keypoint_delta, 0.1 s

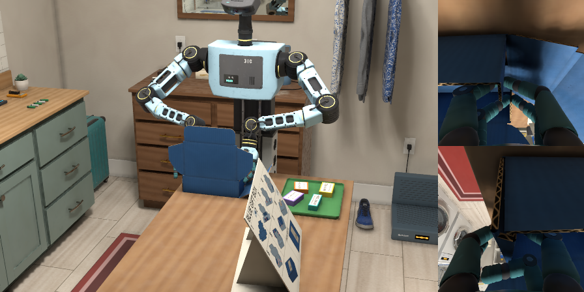R -132 941 2106, -11 82 -56, 97 -3 -23, 10, tips 18 -15 131, 19 11 128, -19 -25 80, -19 -49 131. L 90 942 2065, -15 89 -43, 95 0 -31, 0, tips 18 -6 122, 19 -19 128, -19 -7 127, -19 7 127. Base. Camera 1842, 0 36 93, 100 1 0

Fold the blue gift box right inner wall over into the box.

R506515499497500501479502504t501507500i500495498m500506505r500500500 L499503499502500501502501500t500480480i500524491m500516491r500484491 B500500500
